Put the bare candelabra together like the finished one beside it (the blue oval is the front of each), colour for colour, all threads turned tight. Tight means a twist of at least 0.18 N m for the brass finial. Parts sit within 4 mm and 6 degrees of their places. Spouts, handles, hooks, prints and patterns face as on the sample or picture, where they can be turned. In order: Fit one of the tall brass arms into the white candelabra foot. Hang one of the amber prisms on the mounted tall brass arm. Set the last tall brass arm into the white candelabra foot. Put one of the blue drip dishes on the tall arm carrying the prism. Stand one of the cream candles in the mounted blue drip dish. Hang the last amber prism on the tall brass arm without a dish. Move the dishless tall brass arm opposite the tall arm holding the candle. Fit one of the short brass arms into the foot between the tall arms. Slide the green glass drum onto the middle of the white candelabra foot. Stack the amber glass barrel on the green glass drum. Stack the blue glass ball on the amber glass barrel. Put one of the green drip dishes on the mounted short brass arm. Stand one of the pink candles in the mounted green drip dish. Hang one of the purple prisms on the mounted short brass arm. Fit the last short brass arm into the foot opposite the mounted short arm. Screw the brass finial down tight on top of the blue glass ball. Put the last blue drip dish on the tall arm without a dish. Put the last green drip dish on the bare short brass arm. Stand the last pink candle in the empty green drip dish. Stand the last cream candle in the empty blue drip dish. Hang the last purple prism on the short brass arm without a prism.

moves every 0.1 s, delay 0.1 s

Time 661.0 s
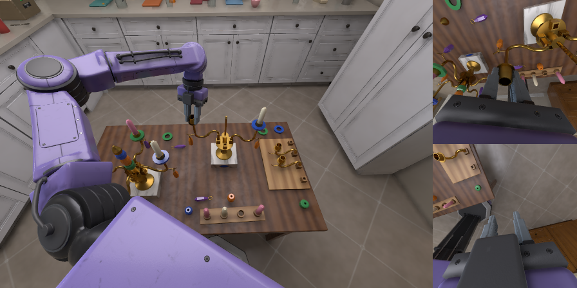C554 R635588294500600500600500491035e628564216 L476618361490596473594501466027e415554327 E529554

L500507500
L500506500
L500506500
L500506500
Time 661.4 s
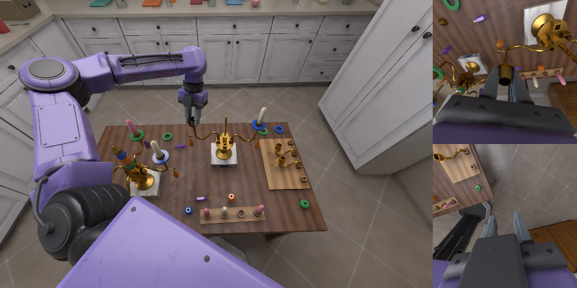C554 R635588294500600500600500491035e628564216 L476621361490596473594500466027e415555327 E529554

L500507500
L500506500
L500506500
L500506499
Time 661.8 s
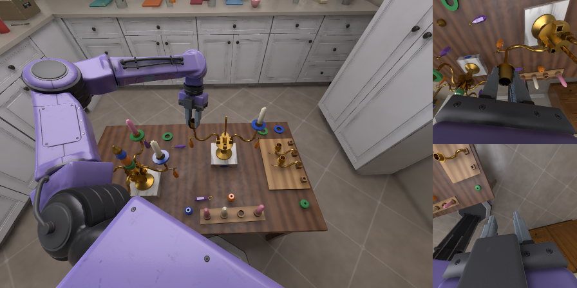C554 R635588294500600500600500491035e628564216 L476623361490596473594501466027e415556327 E529554

L500506499
hold
hold
hold
